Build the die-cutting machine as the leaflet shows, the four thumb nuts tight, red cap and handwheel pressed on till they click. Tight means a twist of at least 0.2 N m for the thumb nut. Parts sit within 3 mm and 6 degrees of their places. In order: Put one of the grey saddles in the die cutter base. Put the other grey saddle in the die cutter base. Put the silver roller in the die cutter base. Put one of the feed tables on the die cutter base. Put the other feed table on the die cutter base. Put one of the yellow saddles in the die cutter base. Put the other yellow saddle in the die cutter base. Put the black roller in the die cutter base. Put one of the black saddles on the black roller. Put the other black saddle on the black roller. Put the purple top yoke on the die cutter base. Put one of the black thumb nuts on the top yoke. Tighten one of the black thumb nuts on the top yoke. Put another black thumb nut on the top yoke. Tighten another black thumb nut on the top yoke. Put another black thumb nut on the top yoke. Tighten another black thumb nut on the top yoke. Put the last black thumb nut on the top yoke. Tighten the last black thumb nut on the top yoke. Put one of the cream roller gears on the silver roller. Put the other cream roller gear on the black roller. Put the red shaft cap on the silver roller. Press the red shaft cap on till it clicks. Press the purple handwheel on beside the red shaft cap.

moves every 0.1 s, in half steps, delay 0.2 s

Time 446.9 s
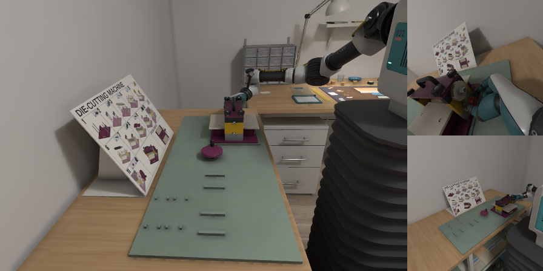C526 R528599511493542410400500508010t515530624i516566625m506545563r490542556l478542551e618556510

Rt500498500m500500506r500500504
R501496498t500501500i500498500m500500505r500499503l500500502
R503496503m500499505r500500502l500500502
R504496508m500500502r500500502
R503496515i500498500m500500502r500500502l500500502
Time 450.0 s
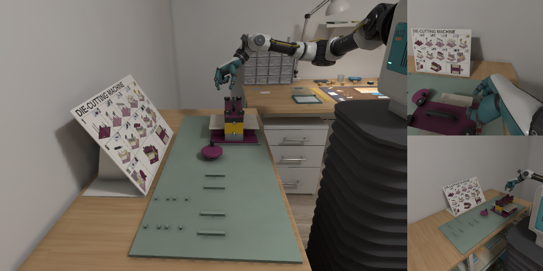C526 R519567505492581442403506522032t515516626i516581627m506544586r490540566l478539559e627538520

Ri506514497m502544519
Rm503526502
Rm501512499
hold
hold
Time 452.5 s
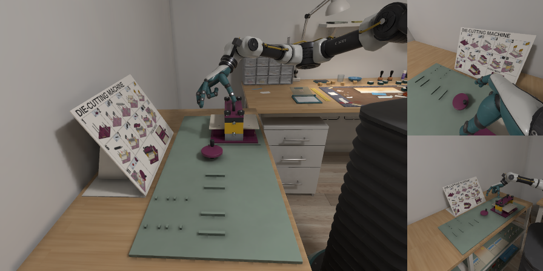C526 R508567457512581442401505487096t515488623i524606624m506606625r490540566l478539559e605538508

R501502493504500501500t500507501i500493501m500495500
R499506489509502502500
R498514478516504500500t500506501m500494500
R494524469523506500500t500504501i500498500m500498500
R490532461529506503500t500501500m500497500
R488534457533508503500
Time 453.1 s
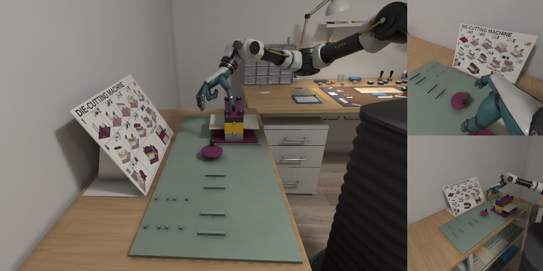C526 R507570454510587451401506490089t515496624i524598625m506600625r490540566l478539559e602549501

R489534456536508503500t500499500i500501500
R489536456536508503500
R489538456536508503500
R491538457536510503500
R492538455536508503500
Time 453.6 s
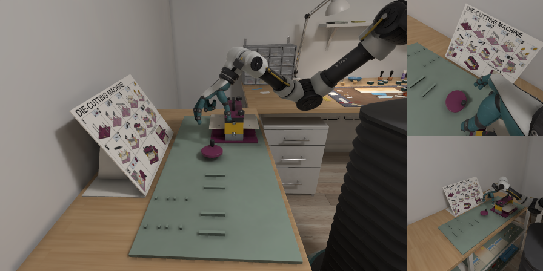C526 R504581444505598479400505499088t515495624i524599625m506598625r490540566l478539559e594573468

R492538455536508503500
R491534460534508502500
R493530464530506501500
R496520476522504502500
R500514484514502501500
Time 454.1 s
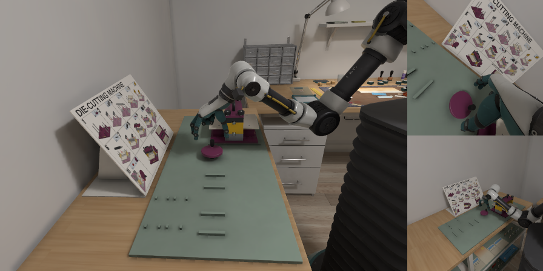C526 R501591434502600507400502508088t515495624i524599625m506598625r490540566l478539559e594579436

R501504493
hold
R501498498
hold
hold
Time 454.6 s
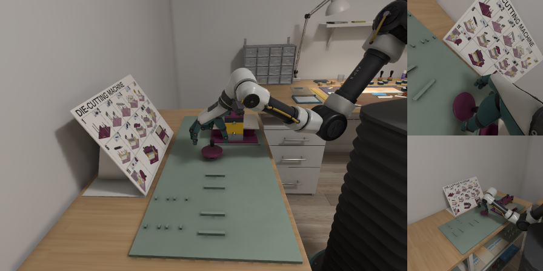C526 R500593433502599514400501509088t515495624i524599625m506598625r490540566l478539559e595579431

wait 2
R504502501
R506510502500498500500
R509522505
R508532506500498503500
R506534505500498503500
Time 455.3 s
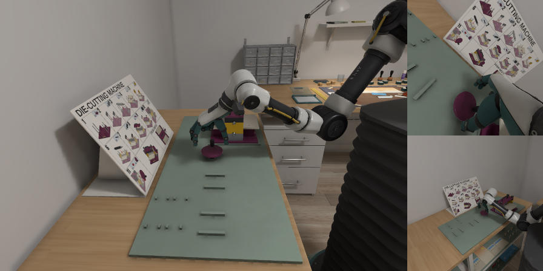C526 R501595433502599514400501508088t515495624i524599625m506598625r490540566l478539559e596581432

R504528501
R503516500
R503508500
hold
hold
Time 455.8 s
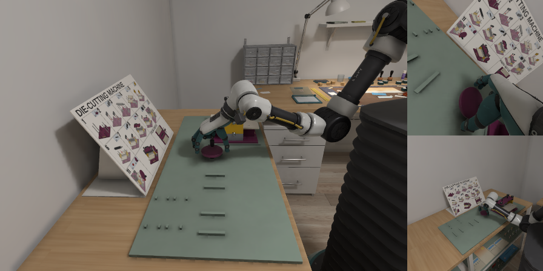C526 R502603434501599514400500507088t515495624i524599625m506598625r490540566l478539559e600582434

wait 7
R501496498
hold
hold
hold
Rt500505500i500495500m500495500
hold
Rt500505500i500495500m500495500
Rt500505500i500495500m500495500
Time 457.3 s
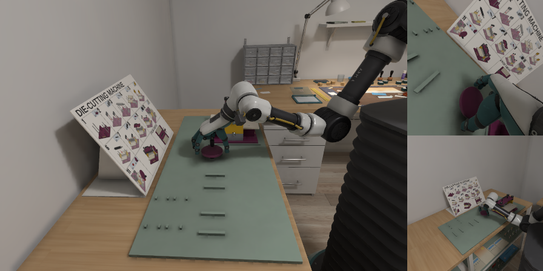C526 R502603434501599514400500507082t515498624i524595625m506596625r490540566l478539559e600582434

Rt500505500i500495500m500495500
Rt500505500i500495500m500495500
Rt500501500i500499500m500499500
Rt500515500i500493500m500494499r500500499l501500499
Rt501529498i499487500m500487499r500500497l501500497
Rt502539494i499481499m500482497
R501492498r500500497l501500497
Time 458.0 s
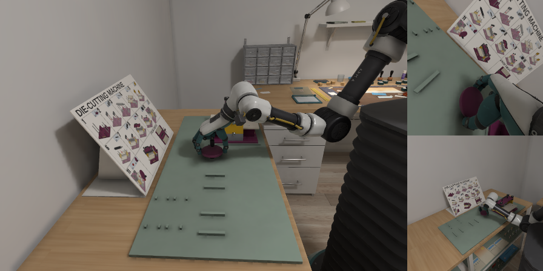C526 R502603434501599514400500507070t515504624i524589625m506589625r490540565l479539558e600582434

R501488498t502538494i498480499m500480497r500500497
R502476501497498500500i498479499r500500497l500500498
R502464501493498499500r500500497l500500498
R500456503491498498500
R502452501491498498500t503538493i498481499r500501497l500501498
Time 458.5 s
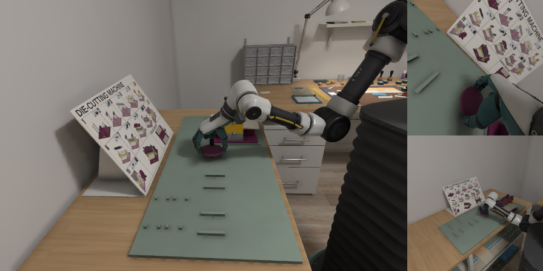C526 R502600435501599512400500506068t515505625i524588625m506589625r490540560l479539554e598582435

R502450504490498500500
R503452503490500500500
R502452504490500500500r499501499l500501499
R500452503490498500500
R500452503490498500500
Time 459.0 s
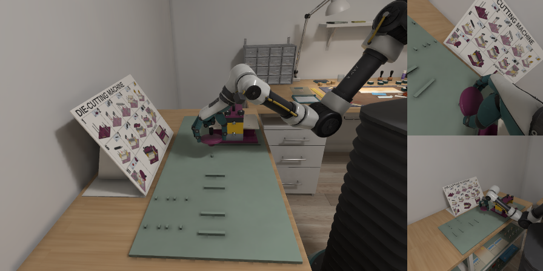C526 R502589435502600504400502505068t515505624i524588625m506589625r491541557l479540552e593579440

R503452503491498498500i498480499r500502499l500501499
R503452503491498498500
R502452501488498498500
R500452503488498498500
R502452504490498500500
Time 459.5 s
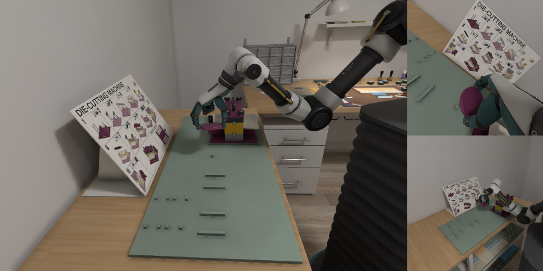C526 R501577436503600495400503503068t515505624i524588625m506589625r490543556l478542551e588575446

R502452504490498500500
R503454503490500500500
R502458501491500498500
R503468500493498499500
R503482500
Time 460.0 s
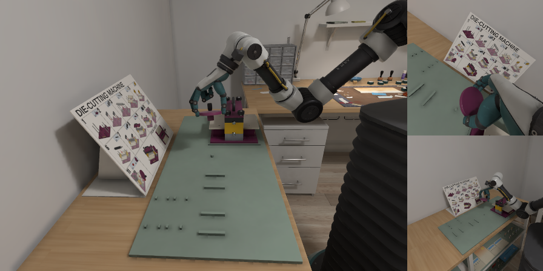C526 R501566437504599485400504502068t515505624i524588625m506589625r490543556l478542550e582569452

R503490500
hold
hold
hold
B500498496
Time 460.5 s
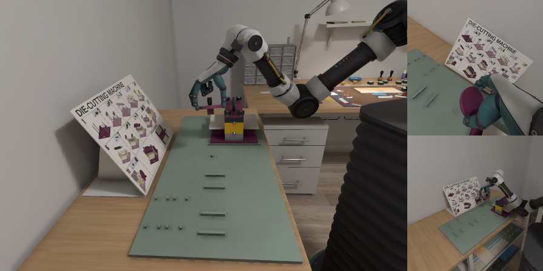C526 R501563437504598483400504500068t515505624i524588625m506589625r490543556l478542550e582568454

B499492484
B497483467
B495476452
B493470439
B492467433
B493467434
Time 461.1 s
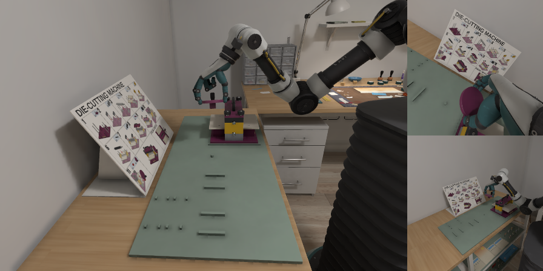C526 R506563461502598483401504511068t515505624i524588625m506589625r490543556l478542550e590568474

B493470438
B494475448
B496481462
B499490481
hold
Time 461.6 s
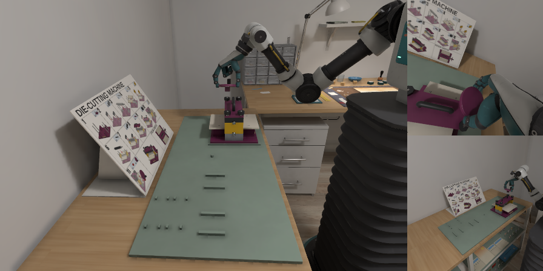C526 R525563509498598482406504533068t515505624i524588625m506589625r490543556l478542550e607568499

hold
hold
hold
hold
hold
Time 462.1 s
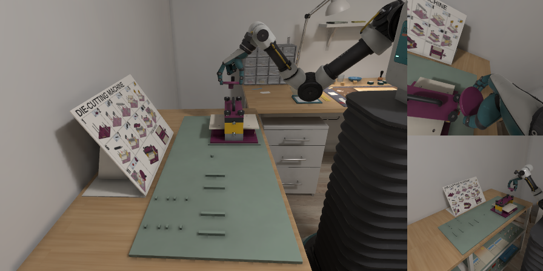C526 R526563511498598483406504535068t515505624i524588625m506589625r490543556l478542550e608568500

hold
hold
R501498498496500502500
R503502503490498502500
R504508508481496505500
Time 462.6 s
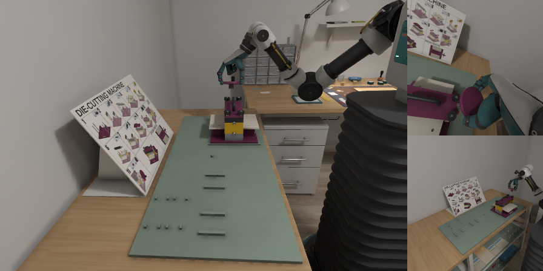C526 R526563512498598482406504535068t515505624i524588625m506589625r490543556l478542550e608568501

R504512511474496507500
R506514512467494509500
R507516511463494511500
R507518511461494510500
R506518512461494510500
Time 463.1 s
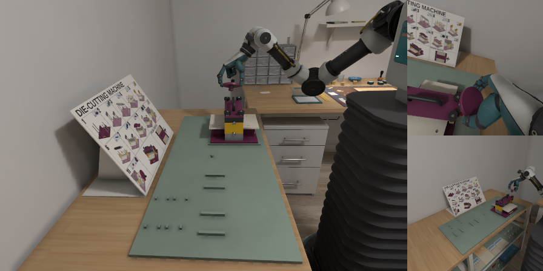C526 R527567514494592461405506529068t515505624i523588625m506589625r490543556l478542550e622565518

R506518512463494511500t504538494
R506520512463494511500
R503520512461494510500
R503520512461494510500
R506520512463496511500
